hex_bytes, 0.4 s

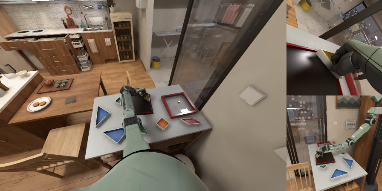R 3 742 691, 45 89 -5, 56 -24 80, 0, tips 20 48 148, 30 65 149, 8 65 149, -14 52 67. Base. Camera 789, 0 72 69, 100 0 0

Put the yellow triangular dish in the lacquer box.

81D804851800800800FFF7E76E387081089083280388F843800800800800800800
